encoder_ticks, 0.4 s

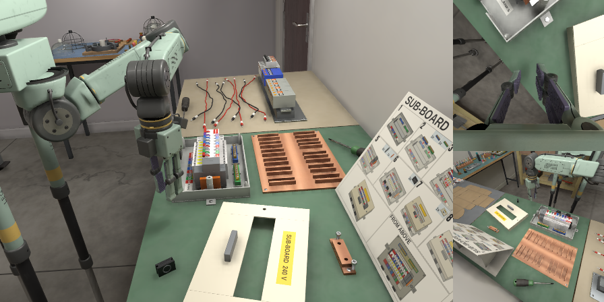R joints -37 109 76 129 -114 -89 30, 522 -181 97, -1 1 -100, 83 -56 -1, 29. Torso joints 615. Base. Camera 664 -850 527, -1 88 -47, 100 -3 -6
1622,3291,2914,3519,752,1039,2394,29,615,0,0,2048

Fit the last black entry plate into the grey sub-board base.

1866,3283,2990,3369,798,1042,2518,29,615,0,0,2048
